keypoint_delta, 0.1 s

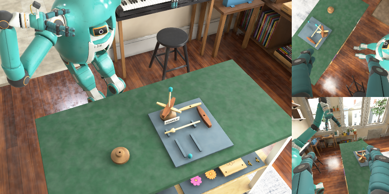R -316 589 951, 93 20 29, 29 6 -96, 126, tips 0 -75 146, 12 74 147, -12 74 147. L 66 596 1134, -19 92 -34, -81 4 58, 126, tips 0 75 145, 12 -74 147, -12 -74 147. Base. Camera 1864, 0 74 67, 100 0 0

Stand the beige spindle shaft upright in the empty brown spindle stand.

R505501496500500501500501501 L505502496500499501500501501 B537504512
